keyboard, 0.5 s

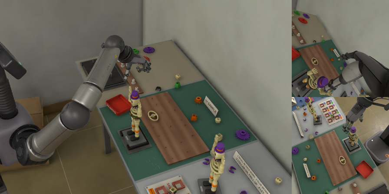R -30 908 1182, 0 100 0, 83 0 56, 81, tips 13 -11 103, 20 89 104, 5 90 105, -9 34 56. Base. Camera 1245, 1 66 75, 100 -1 0

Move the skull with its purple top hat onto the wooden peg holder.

> d1 s1 B -21 30 0.0
